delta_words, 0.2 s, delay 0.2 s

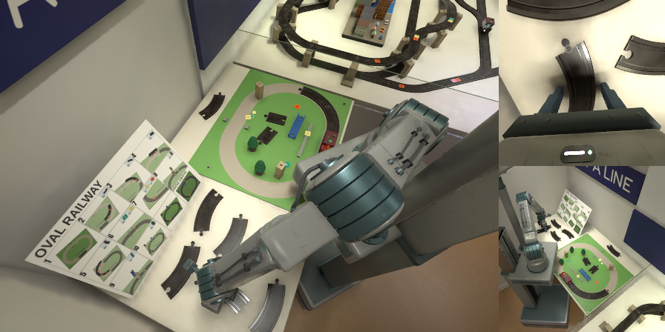R -60 804 56, 0 100 0, 43 -1 90, 70. Base. Camera 1617, 2 86 51, 100 -2 0

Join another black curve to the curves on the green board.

R right 0 tipaway 0 close 28 B500500500
